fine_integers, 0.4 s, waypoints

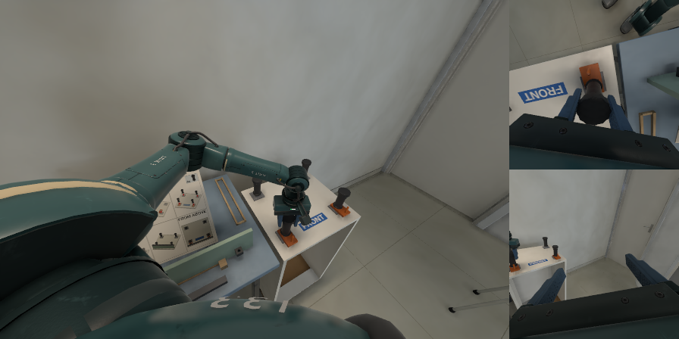R 245 -426 1067, 96 24 -12, 26 -89 38, 110. L 459 139 805, -1 0 -100, -56 83 0, 45. Base. Head 33 39. Camera 101 46 1333, 65 42 -63, 54 -84 0
24480,-42570,106673,21647,7045,20205,11000,45879,13898,80471,9094,-29974,22,4537,0,0,0,5761,6819

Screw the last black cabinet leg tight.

24503,-42545,106650,21654,7042,20203,11000,46115,14068,80572,-4455,-31177,144,3955,8,-3,-2,5753,6821
